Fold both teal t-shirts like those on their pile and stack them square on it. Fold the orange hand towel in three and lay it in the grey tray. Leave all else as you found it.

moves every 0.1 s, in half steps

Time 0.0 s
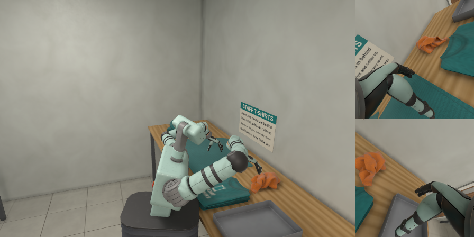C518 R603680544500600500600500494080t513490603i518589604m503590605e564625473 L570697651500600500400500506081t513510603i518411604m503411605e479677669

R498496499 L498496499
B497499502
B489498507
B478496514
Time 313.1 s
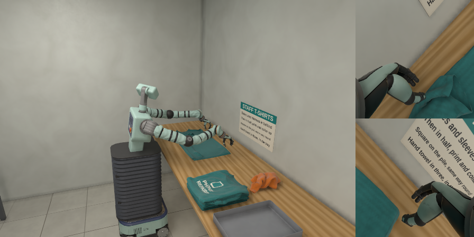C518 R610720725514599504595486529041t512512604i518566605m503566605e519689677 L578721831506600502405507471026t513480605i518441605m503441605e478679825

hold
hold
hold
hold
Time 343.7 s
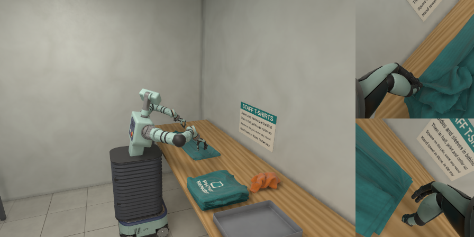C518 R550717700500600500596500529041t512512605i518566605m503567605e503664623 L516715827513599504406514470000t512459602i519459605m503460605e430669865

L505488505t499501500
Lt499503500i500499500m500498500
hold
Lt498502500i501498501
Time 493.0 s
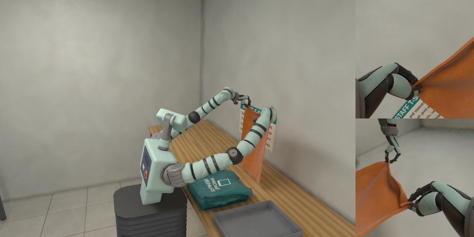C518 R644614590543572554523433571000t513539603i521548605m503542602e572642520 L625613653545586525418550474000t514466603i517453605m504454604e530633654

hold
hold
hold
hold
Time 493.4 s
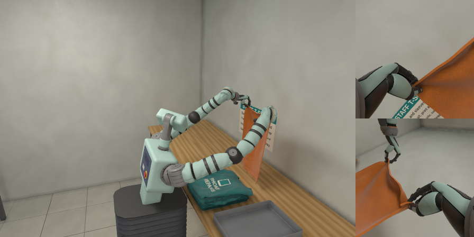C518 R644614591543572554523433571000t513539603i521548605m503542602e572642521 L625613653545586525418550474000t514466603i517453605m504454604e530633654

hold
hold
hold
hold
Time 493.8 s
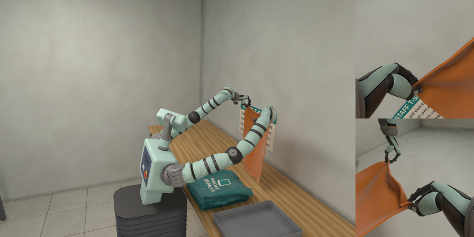C518 R644614591543572554523433571000t513539603i521548605m503542602e572642521 L625613653545586525418550474000t514466603i517453605m504454604e530633654

hold
hold
hold
hold
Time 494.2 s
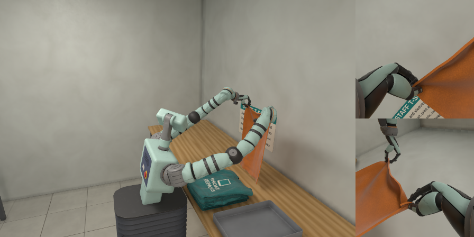C518 R644614591543572554523433571000t513539603i521548605m503542602e572642521 L625613653545586525418550474000t514466603i517453605m504454604e530633654

hold
hold
hold
hold
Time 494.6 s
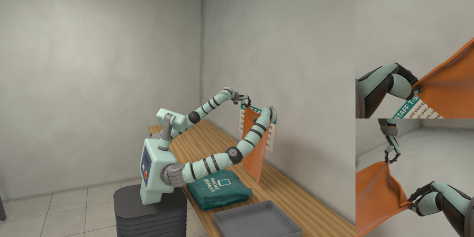C518 R644614591543572554523433571000t513539603i521548605m503542602e572642521 L625613653545586525418550474000t514466603i517453605m504454604e530633654

hold
hold
hold
hold
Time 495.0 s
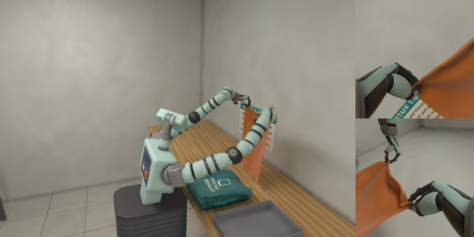C518 R644614591543572554523433571000t513539603i521548605m503542602e572642521 L625613653545586525418550474000t514466603i517453605m504454604e530633654

hold
hold
hold
hold
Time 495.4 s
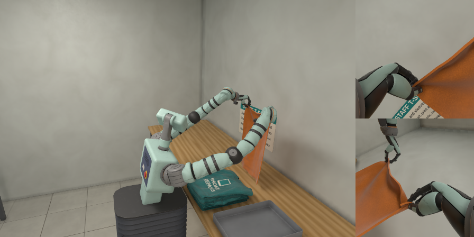C518 R644614591543572554523433571000t513539603i521548605m503542602e572642521 L625613653545586525418550474000t514466603i517453605m504454604e530633654

hold
hold
hold
hold
hold
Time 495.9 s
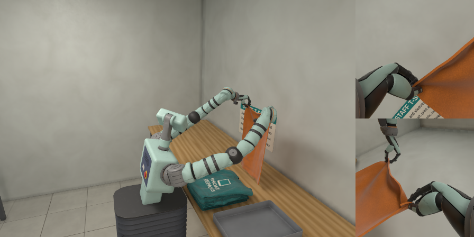C518 R644614591543572554523433571000t513539603i521548605m503542602e572642521 L625613653545586525418550474000t514466603i517453605m504454604e530633654

B500504500
B500511500
B500519500
B500526500
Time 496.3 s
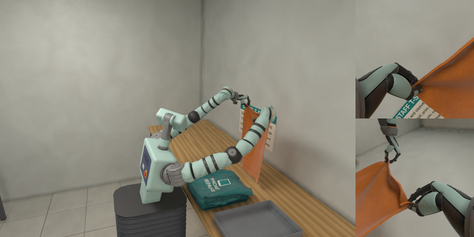C518 R643614594543572555523433570000t513539603i521548605m503542602e570641525 L624613656545586525418550475000t514466603i517453605m504454604e529633658

B500533500
B500539500
B500545500
B499551501
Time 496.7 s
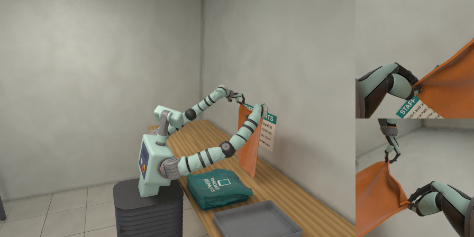C518 R638614611543572555523433570000t513539603i521548605m503542602e565641542 L619613673545586525418550474000t514466603i517453605m504454604e524633675

B499556501
B500560500
B500563500
B499566500
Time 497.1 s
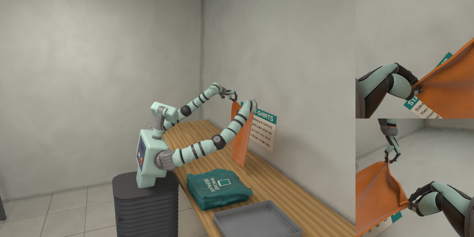C518 R630613637543572555522433571000t513539603i521548605m503542602e557641567 L611613699545586525418550474000t514466603i517453605m504454604e516633700

B499569500
B500569501
B500570501
B499569500
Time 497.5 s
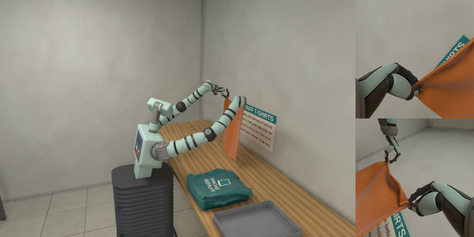C518 R622613663543572555522433571000t513539603i521548605m503542602e548642596 L602613725545586525418551474000t514466603i517453605m504454604e506633729

B499568500
B500566501
B500564500
B499560500
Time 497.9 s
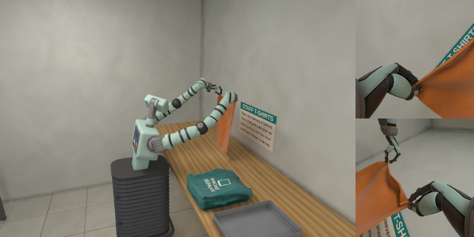C518 R611613695543572555522433571000t513539603i521548605m503542602e539642625 L592613758545586525418550474000t514466603i517453605m504454604e497633758

B499556500
B500551501
R496498493 B500545500
B500539500
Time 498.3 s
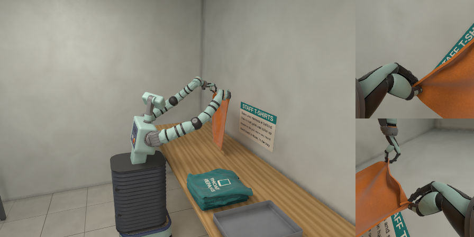C518 R604613718543572554522433571000t513539603i521548605m503542602e532642647 L585613780545586525418550474000t514466603i517453605m504454604e490633780

B500533500
B500526500
B500519500
B500512500
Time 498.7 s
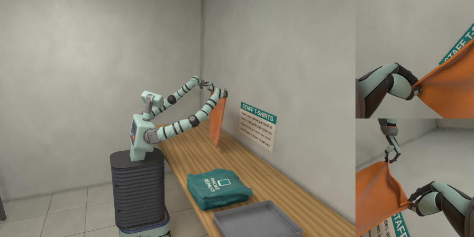C518 R601614730543572554522433571000t513539603i521548605m503542602e529642658 L581613792545586525418550474000t514466603i517453605m504454604e487633791

hold
hold
hold
hold
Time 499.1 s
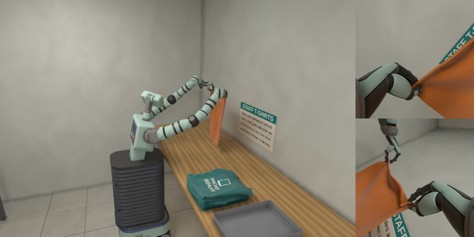C518 R601614730543572555522433571000t513539603i521548605m503542602e528642659 L581613792545586525418550474000t514466603i517453605m504454604e486633792

hold
hold
hold
hold
